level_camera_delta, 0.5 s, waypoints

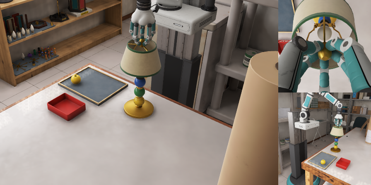R 37 629 1310, 0 100 0, -2 0 -100, 19, tips 0 -16 145, 16 -5 146, 11 14 147, -11 14 146, -16 -5 146. Base. Camera 1005, 2 57 82, 100 -4 0

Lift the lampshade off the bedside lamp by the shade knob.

R503433500499500500509t500529478i460513463m473465460r527466461l540512464 B500500500
